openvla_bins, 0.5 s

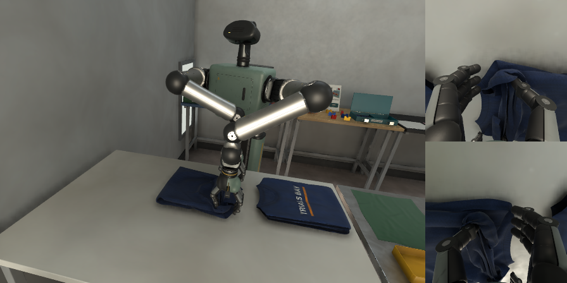R 94 172 1106, -2 92 40, 98 9 -16, 55, tips 0 -37 145, 23 35 147, 0 35 147, -23 35 146. L 55 256 912, -6 91 40, -98 -13 15, 55, tips 0 37 145, 23 -36 147, 0 -36 147, -23 -36 147. Base. Camera 645, 6 -91 -41

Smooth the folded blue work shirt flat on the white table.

130 104 117 125 135 112 112 128 128 128 128 128 128 128 128 128 128 128 128 130 104 117 125 135 111 112 128 128 128 128 128 128 128 128 128 128 128 128 128 128 128
